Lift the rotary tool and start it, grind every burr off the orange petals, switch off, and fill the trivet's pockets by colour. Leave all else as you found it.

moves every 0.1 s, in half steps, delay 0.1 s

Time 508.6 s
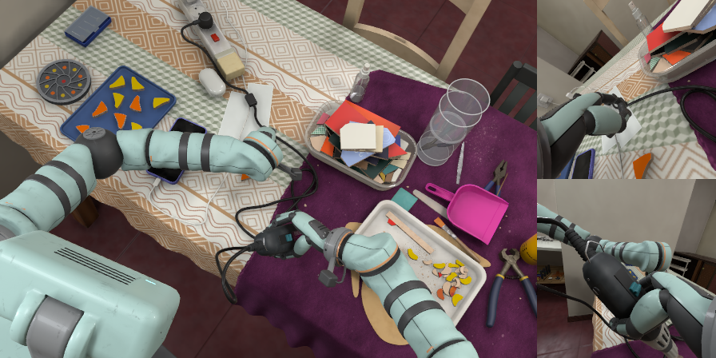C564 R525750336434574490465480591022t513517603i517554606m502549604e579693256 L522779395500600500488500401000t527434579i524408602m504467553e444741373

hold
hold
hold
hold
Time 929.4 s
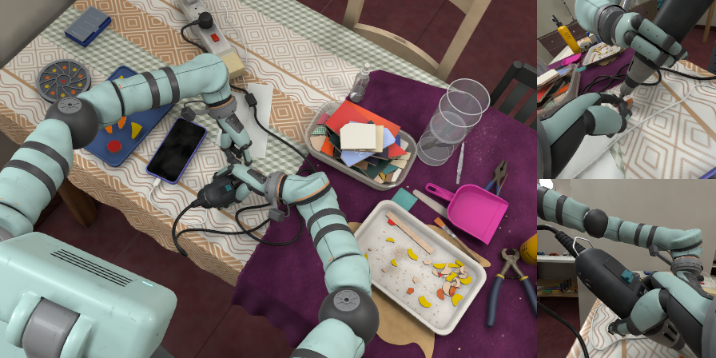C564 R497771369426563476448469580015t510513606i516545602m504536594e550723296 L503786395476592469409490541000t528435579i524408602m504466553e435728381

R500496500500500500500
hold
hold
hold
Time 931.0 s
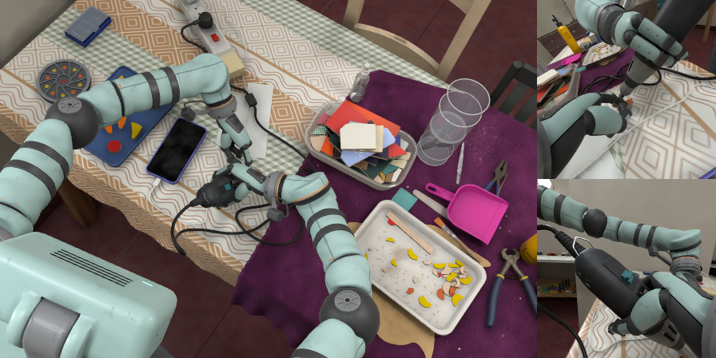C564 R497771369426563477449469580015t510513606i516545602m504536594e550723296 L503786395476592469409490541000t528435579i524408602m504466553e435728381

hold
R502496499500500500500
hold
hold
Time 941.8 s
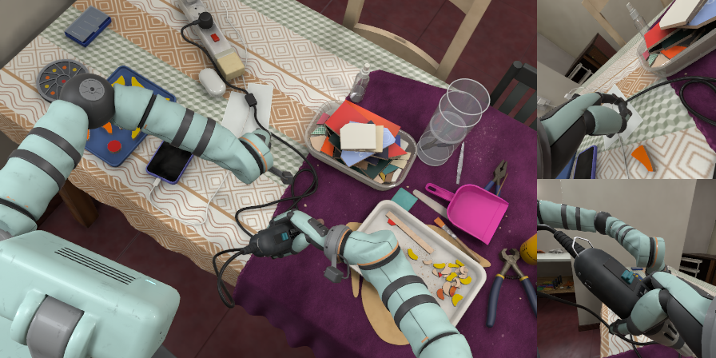C564 R523753338427566485461477589015t509514606i516545602m504536594e579700260 L521779395500600499486499401000t528435579i524408602m504466553e448711379

L509496511
L501496502
hold
hold
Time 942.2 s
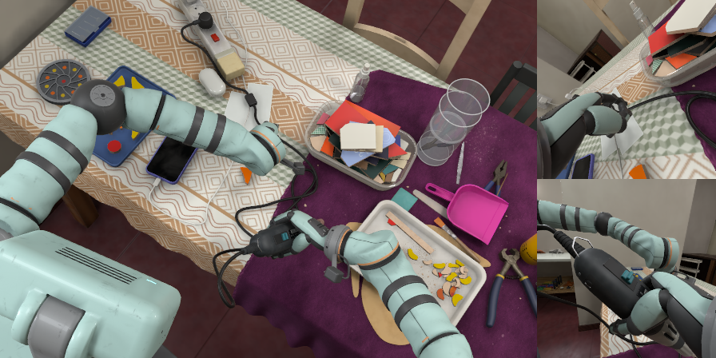C564 R523753338427566485461477589015t509514606i516545602m504536594e579700260 L524779398500600500489500401000t528435579i524408602m504466553e449711379

hold
hold
hold
hold
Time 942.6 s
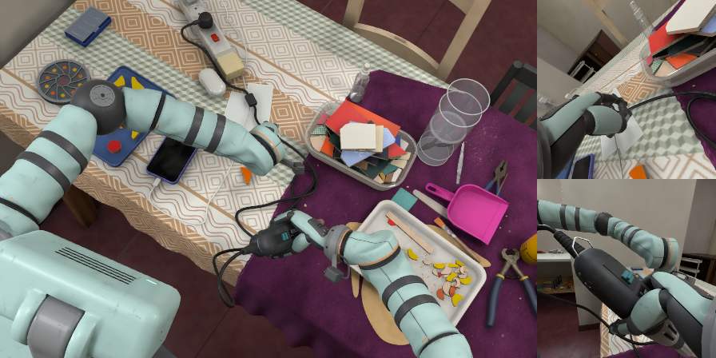C564 R523753338426566485461477589015t509514606i516545602m504536594e579700260 L524779398500600500489500401000t528435579i524408602m504466553e449711379

hold
hold
hold
hold
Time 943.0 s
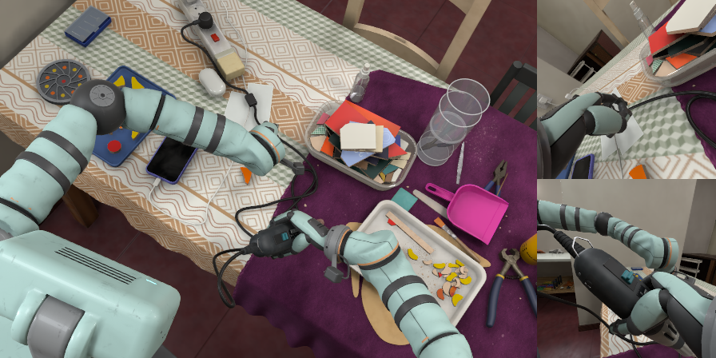C564 R523753338426566485461477589015t509514606i516545602m504536594e579700260 L524779398500600500489500401000t528435579i524408602m504466553e449711379

hold
hold
hold
hold
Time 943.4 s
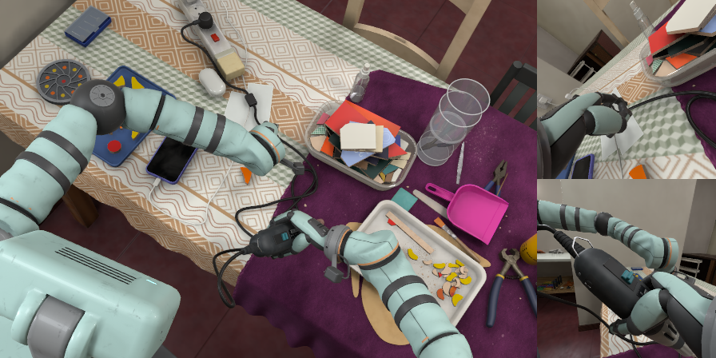C564 R523753338426566485461477589015t509514606i516545602m504536594e579700260 L524779398500600500489500401000t528435579i524408602m504466553e449711379

hold
hold
hold
hold
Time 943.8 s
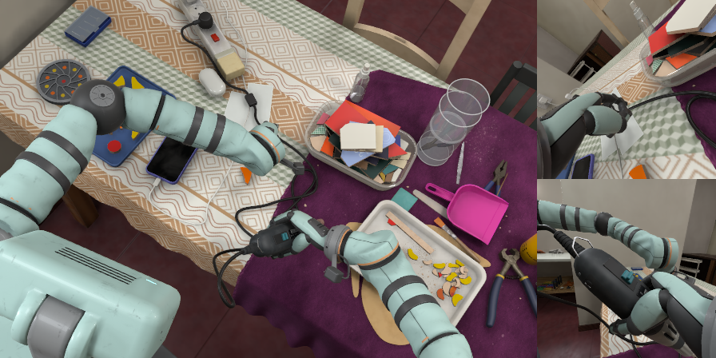C564 R523753338426566485461477589015t509514606i516545602m504536594e579700260 L524779398500600500489500401000t528435579i524408602m504466553e449711379

hold
hold
hold
hold
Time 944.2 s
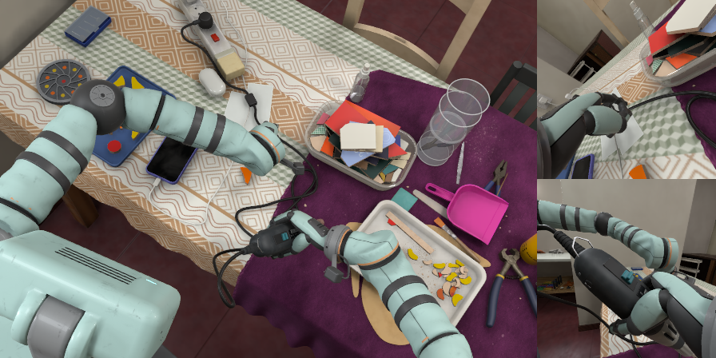C564 R523753338426566485461477589015t509514606i516545602m504536594e579700260 L524779398500600500489500401000t528435579i524408602m504466553e449711379

hold
Lt499504506i498500501m500500501
Lt498520518i495501501m501499503
Lt493549527i492503502m501499504
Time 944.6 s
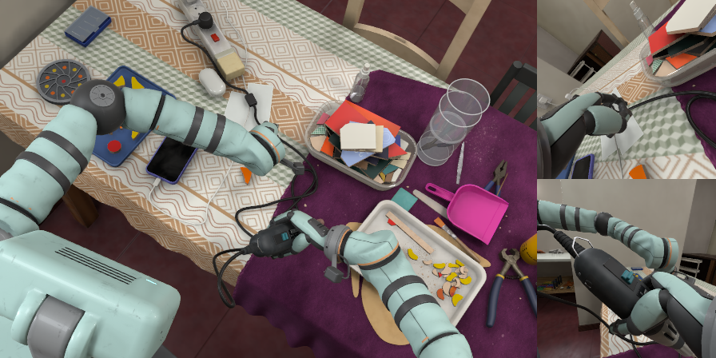C564 R523753338426566485461477589015t509514606i516545602m504536594e579700260 L524779398500600500489500401000t528435580i524407602m504466553e449711379

Lt490559520i492503501m501498507
Lt488555507i494503501
Lt490535498m500498504
Lt494519496m500499502
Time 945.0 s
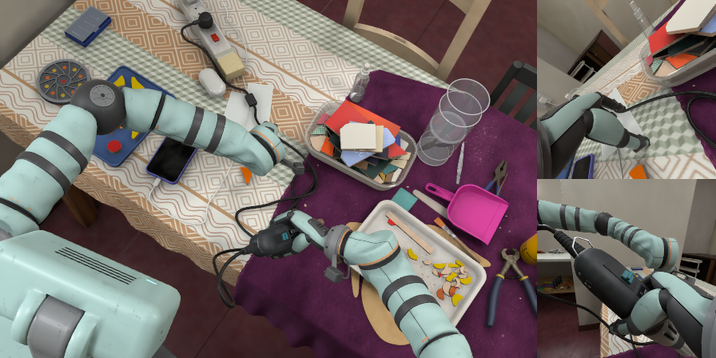C564 R523753338426566485461477589015t509514606i516545602m504536594e579700260 L524779398500600500489500401041t518492607i515412604m505465560e449711379

hold
Lt499497500i499502500
L495496497500506500500t500490501i499507501
L492496494500512500500t500485501i499512501
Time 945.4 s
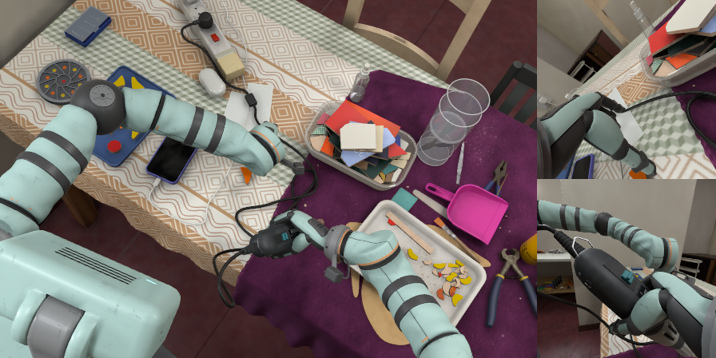C564 R523753338426566485461477589015t509514606i516545602m504536594e579700260 L524779398500600500489500401058t513509604i513413605m505464562e449711379

L488498489500524500500t500487500i500509499
L483500486500538500500t500489500i500506499
L479502484500546500500t500488500i500506499
L477502483499550498500t500488500i500511500e452498515
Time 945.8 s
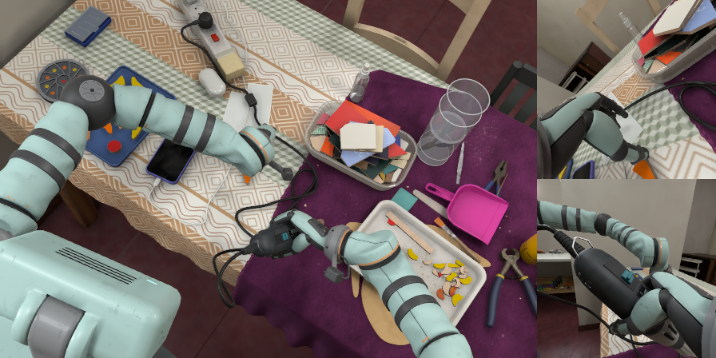C564 R523753338426566485461477589015t509514606i516545602m504536594e579700260 L521780396500600500471500404035t513493604i513426605m505464562e443711381

L479500481499552498500t500495500i500511500
L479500481500552500500t500498500i500505500
L479502481500548500500t500498500i500505500
L480500483500544500500t500499500
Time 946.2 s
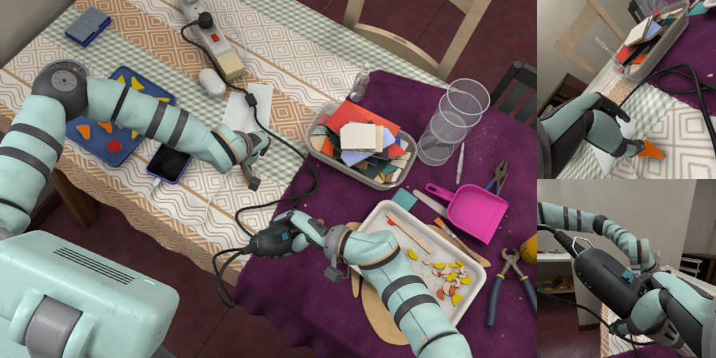C564 R523753338426566485461477589015t509514606i516545602m504536594e579700260 L517781392500600500433501426021t513484605i513437605m505464562e429711385

L484498487500534500500t501488497i501514497m500500499
L491498492498522501500t500499500i500502500m500499500
L495498494497512500500t500501500i500498500
Lm500500501
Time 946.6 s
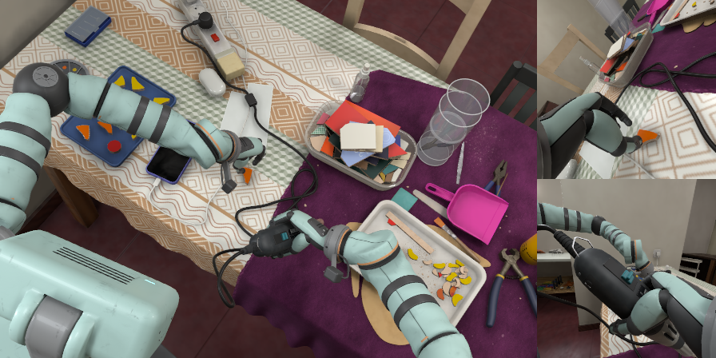C564 R523753338426566485461477589015t509514606i516545602m504536594e579700260 L514781390500600500418500443012t513478604i513444605m505463562e425710385

hold
hold
hold
L499506498
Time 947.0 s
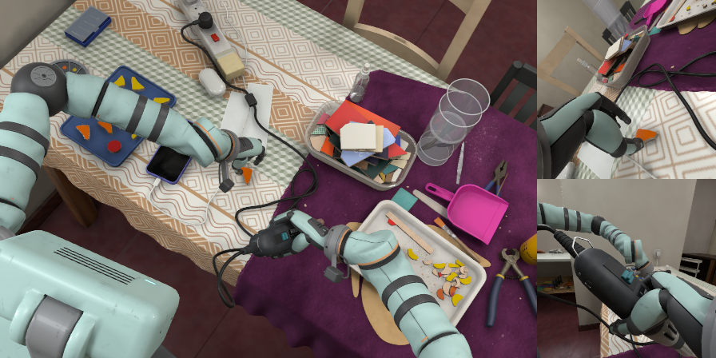C564 R523753338426566485461477589015t509514606i516545602m504536594e579700260 L514781390500600499418500443017t513481604i513441605m505464563e425710385

L497514500501500502500
L496518498
L497518497
L499514498502500499500
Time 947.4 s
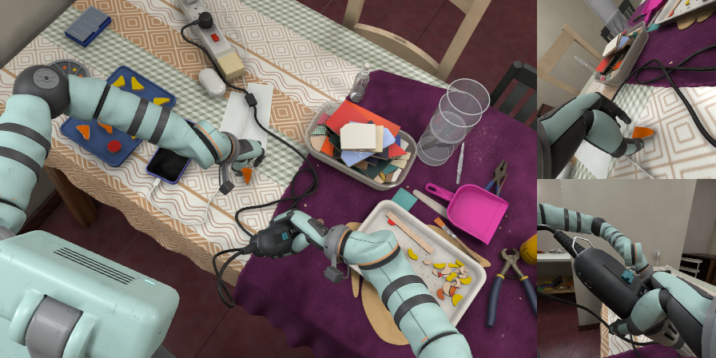C564 R523753338426566485461477589015t509514606i516545602m504536594e579700260 L514785390500600500418499443017t513481604i513441605m505464563e425713385

L499508498
hold
hold
hold
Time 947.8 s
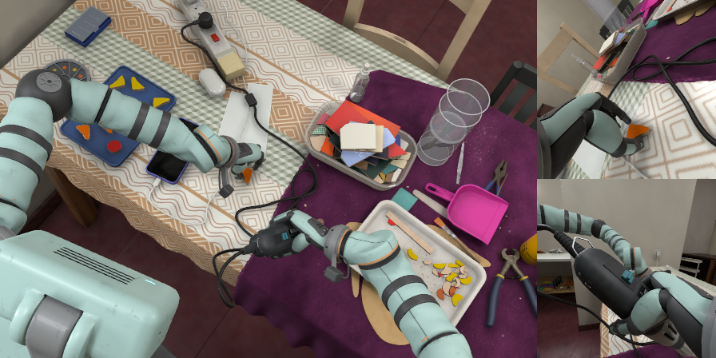C564 R523753338427566485461477589015t509514606i516545602m504536594e579700260 L514787390500600500418500443017t513481604i513441605m505464563e426714385

Lt500495500i500504500
hold
Li500504500
Lt500496500i500504500
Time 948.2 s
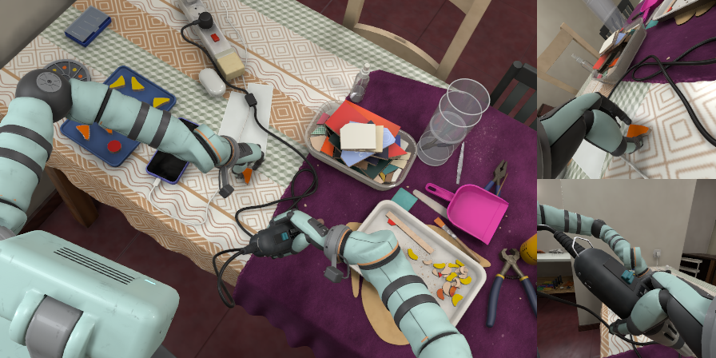C564 R523753338426566485461477589015t509514606i516545602m504536594e579700260 L514787390500600500418500443012t513478604i513443605m505464562e426714385

L497498497t500499500i500502500
Lt500498499i500503499m500500499
Lt500498499m500500498
Lt500496499i500504499m500500497
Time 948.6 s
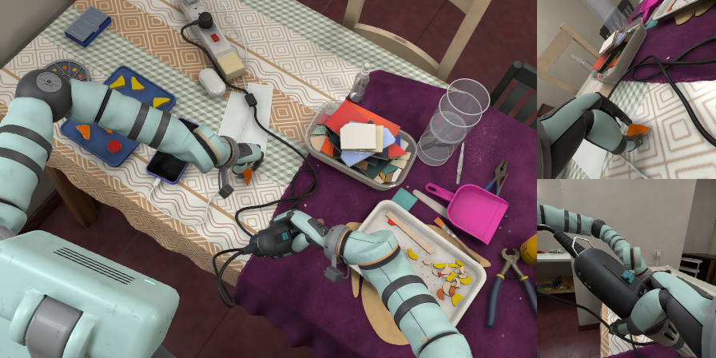C564 R523753338427566485461477589015t509514606i516545602m504536594e579700260 L514787390500600500418500443010t513477604i513445605m505464562e425714385

Lm500500497
L499496498
Lm500500498
hold
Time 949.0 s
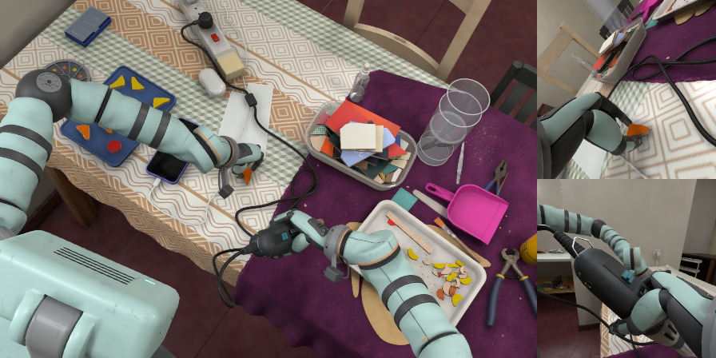C564 R523753338426566485461477589015t509514606i516545602m504536594e579700260 L514787390500600500418500443010t513477604i513445605m506463559e425714385

hold
hold
L500496497500506500500
L499494496500514500500
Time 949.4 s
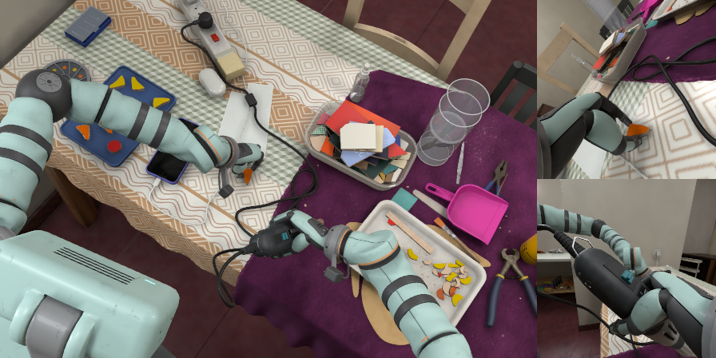C564 R523753338426566485461477589015t509514606i516545602m504536594e579700260 L514787390500600500418500443010t513477604i513445605m506463558e425714385

L499494496500528500500
L498494494500544500500
L498496494500554500500
L498496494498556501500
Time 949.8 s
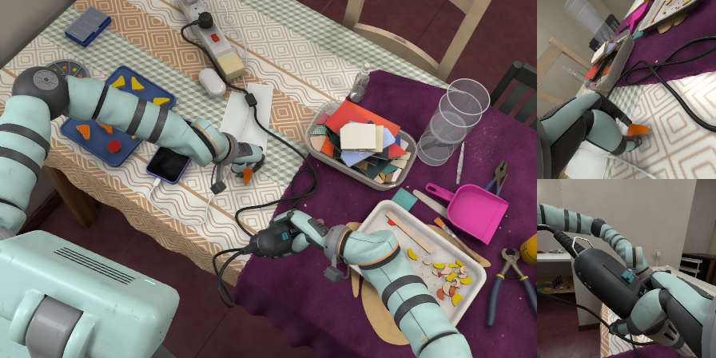C564 R523753338426566485461477589015t509514606i516545602m504536594e579700260 L514787389500600500407500462010t513477604i513445605m506463558e424713385

L500496494500558500500
L500496494500558500500t500496499m500500499
L499496493500558500500i501504499
L499496493499560498500
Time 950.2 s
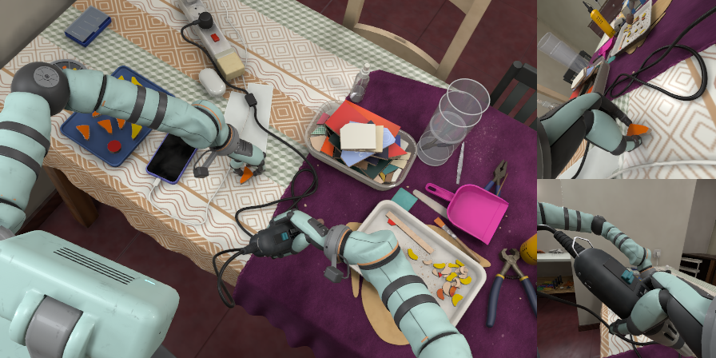C564 R523753338426566485461477589015t509514606i516545602m504536594e579700260 L514787389499600500400499504010t513477604i513445605m506463558e425711385

L498496491499560498500
L498498491499560498500
L501498492500560500500
L501496492500558500500
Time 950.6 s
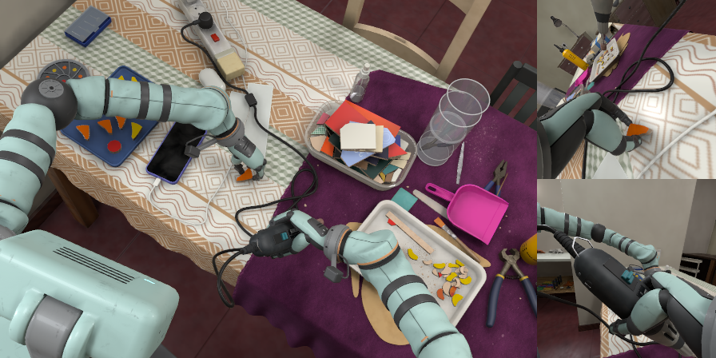C564 R523753338427566485461477589015t509514606i516545602m504536594e579700260 L514787387500600499415500552009t512476604i513445605m506463557e429722383

L499496493500558500500
L499496493502558499500
L499496493502558499500
L499496493501558502500e571524469
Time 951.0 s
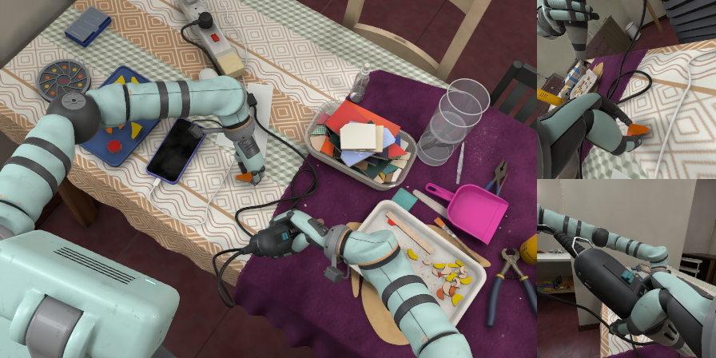C564 R523753338427566485461477589015t509514606i516545602m504536594e579700260 L515787387501600499441501580009t512476604i513445605m506463557e437725381

L499496493501556502500e573528462
L498500494501550502500
L498500494501534502500e554508468
L496498495501518502500
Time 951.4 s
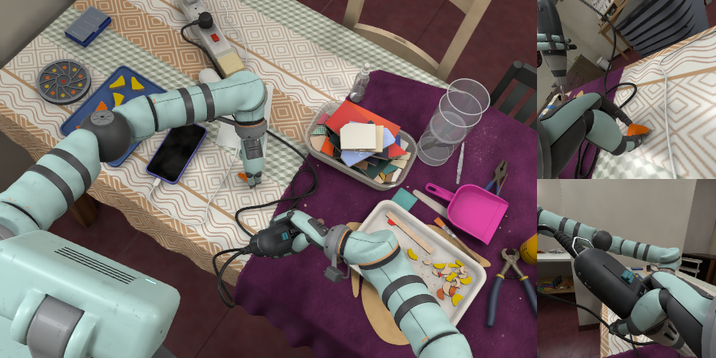C564 R523753338427566485461477589015t509514606i516545602m504536594e579700260 L515787386501600499479501598009t512476604i513445605m506463557e450729375

L495498497501508502500
hold
hold
hold
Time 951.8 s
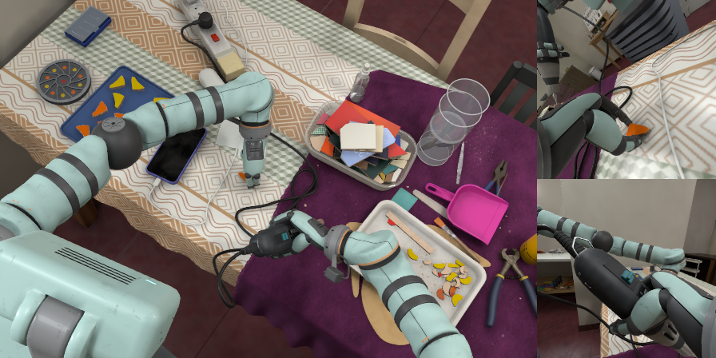C564 R523753338427566485461477589015t509514606i516545602m504536594e579700260 L515787385500600499487501599009t512476604i513446605m506463557e454730372

hold
L495496497
hold
hold
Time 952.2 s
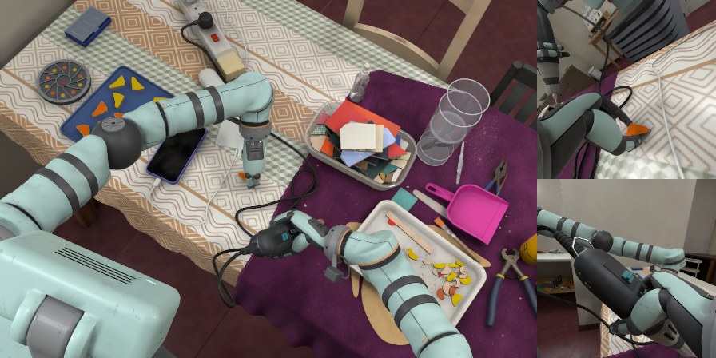C564 R523753338426566485461477589015t509514606i516545602m504536594e579700260 L515787385500600499487501599009t512476604i513446605m506463557e454730372

Lt501496499
hold
hold
Lt501498500i500502500
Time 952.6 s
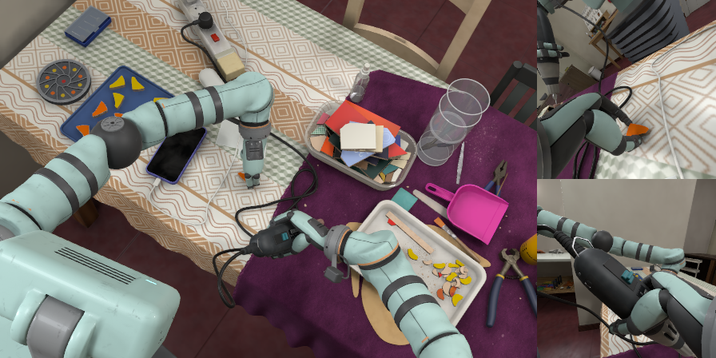C564 R523753338426566485461477589015t509514606i516545602m504536594e579700260 L515787385500600499487501599009t512476604i513446605m506463557e453730373

Lt499500500i500501500
Lt500501500i500499500
Lt500502500i500498500
Lt500502500i500497500
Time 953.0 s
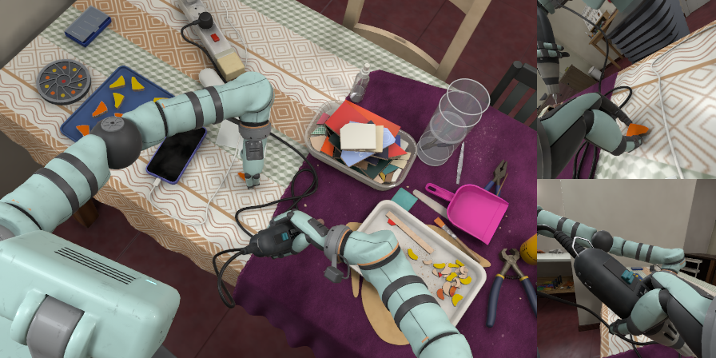C564 R523753338426566485461477589015t509514606i516545602m504536594e579700260 L515787385500600499487501599011t512477604i513445605m506463557e453730373

Lt500503500i500497500
Lt500503500i500497500m500500502
hold
Lm500500503
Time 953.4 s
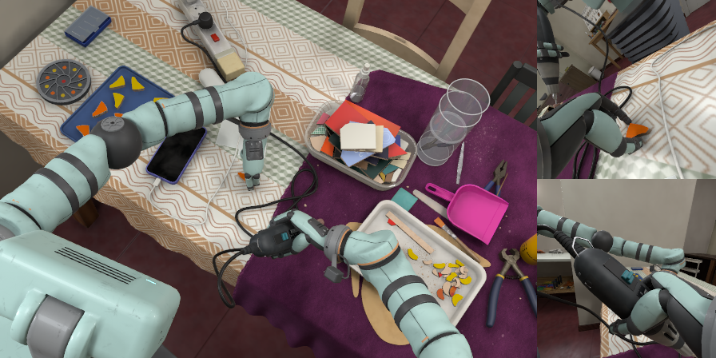C564 R523753338426566485461477589015t509514606i516545602m504536594e579700260 L515787386500600499487501599015t512480604i513441605m506464557e453730373

Lt501501500i500499500m500500503
Li500499500
Lt500501500m500500502
hold
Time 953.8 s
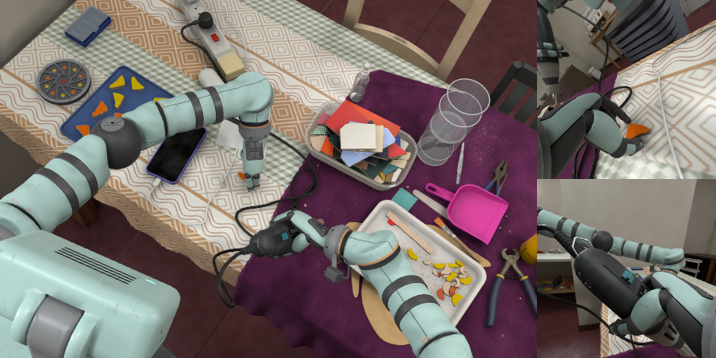C564 R523753338426566485461477589015t509514606i516545602m504536594e579700260 L515787386500600499487501599017t513481604i513440605m506464561e453730373

hold
L496486495
L496476495
L496474498
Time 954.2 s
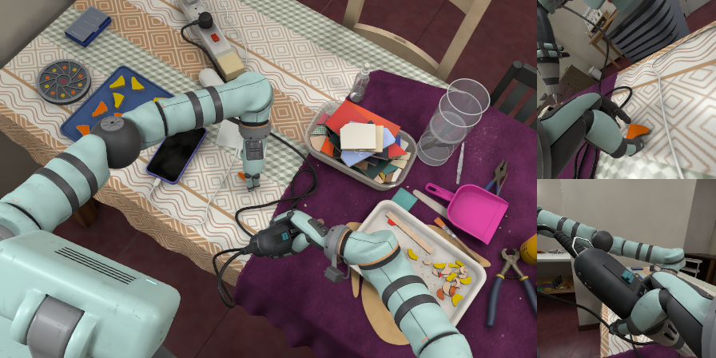C564 R523753338426566485461477589015t509514606i516545602m504536594e579700260 L515786385500600499487501599018t513482604i513439605m506464562e453729373

L496476498
L496482495
hold
L496496498
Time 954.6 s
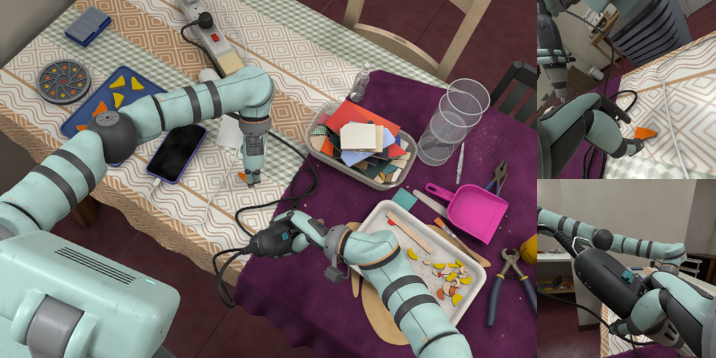C564 R523753338426566485461477589015t509514606i516545602m504536594e579700260 L515782385500600499487501599018t513482604i513439605m506464562e452728374

hold
Li500499500
Lt510496501i500491500m499500504
Lt531481496i501475498m498494523
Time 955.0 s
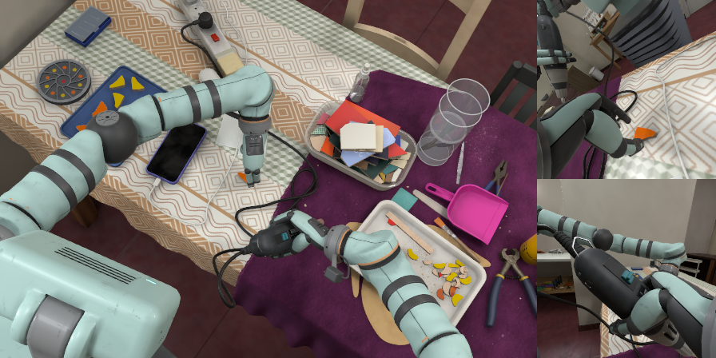C564 R523753338426566485461477589015t509514606i516545602m504536594e579700260 L515782386500600499487501599018t513482604i513439605m506464562e452728374

Lt543464483i504453486m497461543
Lt534450469i506455481m498423529
Lt505447462i507470482m499419502
Lt491463473i506486488m503448484
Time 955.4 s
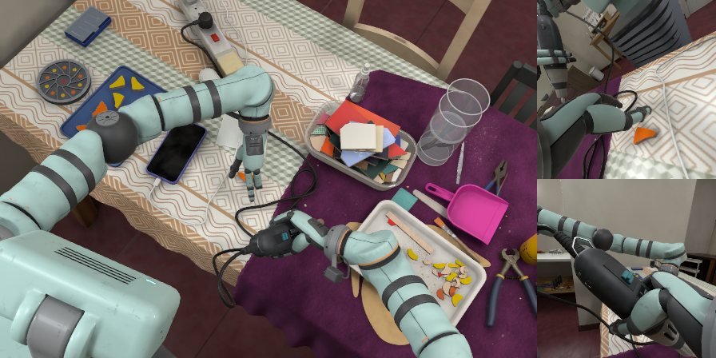C564 R523753338426566485461477589015t509514606i516545602m504536594e579700260 L515782386500600499487501599029t561441583i517390592m501410607e452728374

Lt490483488i504494494
Lt494497500i502500500m501501500
Lt495505508i502508507m500534515
Lt490511512i502519515m501576501
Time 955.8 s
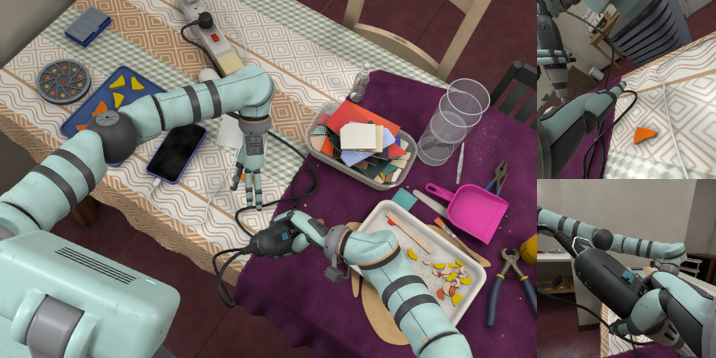C564 R523753338426566485461477589015t509514606i516545602m504536594e579700260 L515782386500600499487501599023t551416565i522382584m504378592e452728374

Lt483515512i502522515m501581463
Lt482513507m500551449
Lt488508503i500509505
Lt495502499
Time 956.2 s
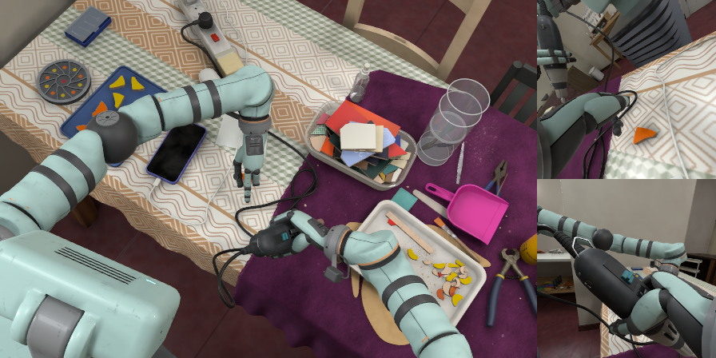C564 R523753338426566485461477589015t509514606i516545602m504536594e579700260 L515782386500600499487501599000t531431579i524405601m504467562e452728374

Lt499502500m500500496
Lt500503501i500501500
L496496498501494502500t500503501
L493496501500486506500
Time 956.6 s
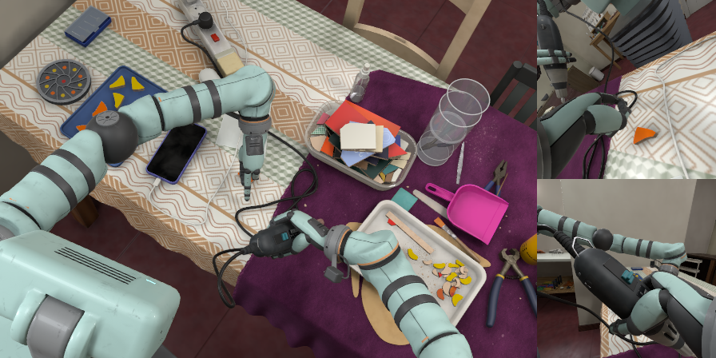C564 R523753338426566485461477589015t509514606i516545602m504536594e579700260 L515782386500600499487501599000t528433579i524407602m504467554e452728374

L487496506496476511500t499500500
L483496511496464514500
L483496514496456517500e488510502
L482494516494454518500
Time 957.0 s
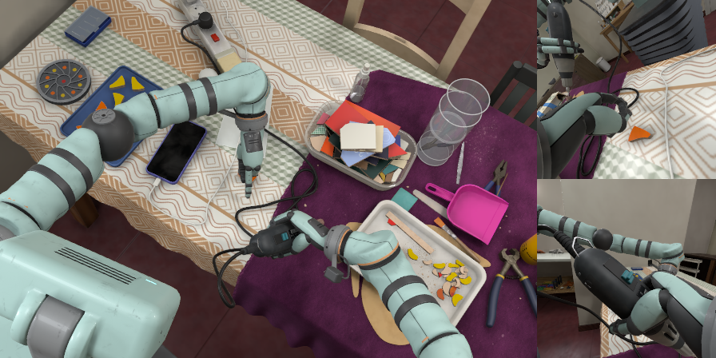C564 R523753338426566485461477589015t509514606i516545602m504536594e579700260 L513782387493600497469501595000t527434579i524408602m504467554e449728376

L479494515494454521500
L479496515496454520500
L482496516496454520500
L482496516496454520500
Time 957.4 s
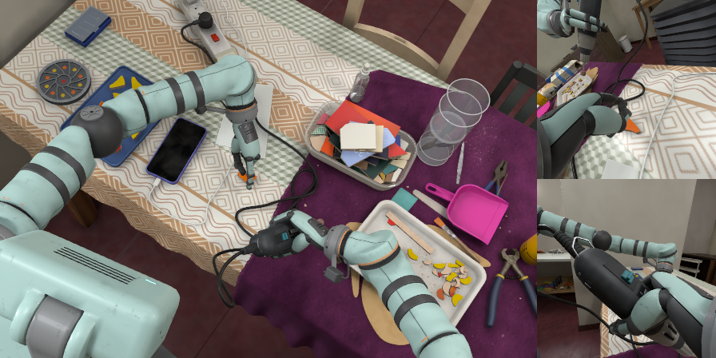C564 R523753338426566485461477589015t509514606i516545602m504536594e579700260 L509782391480597488438497579000t527434579i524408602m504467554e444729378

L482496516494454518500
L482496513496458517500
L485496510498470513500
L490496506498480507500
